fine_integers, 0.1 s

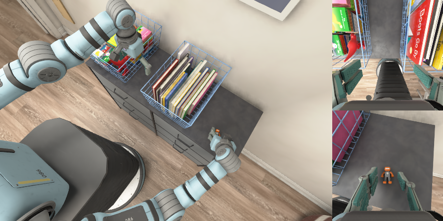R 559 -413 45, 53 14 -84, 25 -97 0, 52. L 542 36 223, 0 0 -100, 0 -100 0, 120. Camera 301 -286 768, 27 18 -94, 59 -80 2
55869,-41341,4464,-29210,-3715,-8673,5167,54153,3594,22343,-31411,6,0,12000

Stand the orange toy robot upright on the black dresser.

55855,-41374,4447,-29224,-3689,-8659,5167,54134,3592,22350,-31417,5,3,12000
